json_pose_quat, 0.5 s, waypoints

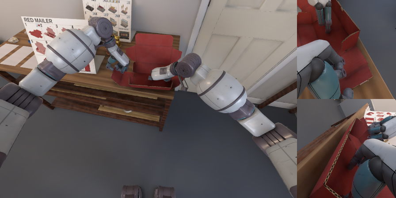R 711 -48 800, 48 -2 -87, 8 100 2, 46, tips 16 13 152, 20 103 154, 9 54 92. L 739 207 830, 3 35 -93, 9 93 36, 7, tips 24 -22 134, 29 -44 90, 9 -54 93. Base. Camera 213 2 1345, 54 2 -84, 3 -100 0
{"right": {"position": [0.711, -0.048, 0.800], "rotation": [0.250, 0.042, 0.967, 0.000], "gripper": 0.046, "thumb": [0.016, 0.013, 0.152], "index": [0.020, 0.103, 0.154], "middle": [0.009, 0.054, 0.092]}, "left": {"position": [0.739, 0.207, 0.830], "rotation": [0.004, 0.047, 0.982, 0.180], "gripper": 0.007, "thumb": [0.024, -0.022, 0.134], "index": [0.029, -0.044, 0.090], "middle": [0.009, -0.054, 0.093]}, "base": [0.000, 0.000, 0.000]}

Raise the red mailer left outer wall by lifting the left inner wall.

{"right": {"position": [0.712, -0.049, 0.786], "rotation": [0.243, 0.038, 0.969, 0.004], "gripper": 0.048, "thumb": [0.022, 0.011, 0.153], "index": [0.021, 0.105, 0.154]}, "left": {"position": [0.740, 0.242, 0.796], "rotation": [-0.005, 0.045, 0.998, 0.037], "gripper": 0.005, "thumb": [0.024, -0.024, 0.133]}}
